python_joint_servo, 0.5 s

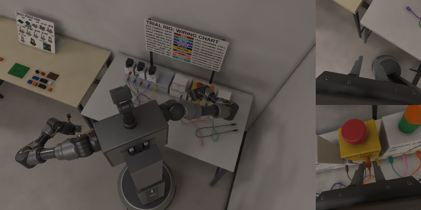R joints -42 64 18 120 -50 -52 130, 308 -589 172, 36 -35 -87, -71 -71 0, 27. L joints 37 65 -56 130 -67 -35 109, 396 330 208, 33 -18 -93, -47 -88 0, 33. Torso joints 927. Base. Camera -497 72 1874, 44 -18 -88, -40 -92 -1
right.servo_j([-0.728, 1.123, 0.315, 2.087, -0.872, -0.916, 2.271])
right.gripper.move(0.027)
left.servo_j([0.637, 1.138, -0.981, 2.274, -1.172, -0.614, 1.901])
left.gripper.move(0.033)
torso.move(0.927)
base.move(0.000, 0.000, 0.000)

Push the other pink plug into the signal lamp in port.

right.servo_j([-0.831, 0.753, 0.339, 2.318, -0.394, -1.029, 1.407])
right.gripper.move(0.030)
left.servo_j([0.703, 0.926, -1.009, 2.166, -1.222, -0.569, 1.617])
left.gripper.move(0.029)
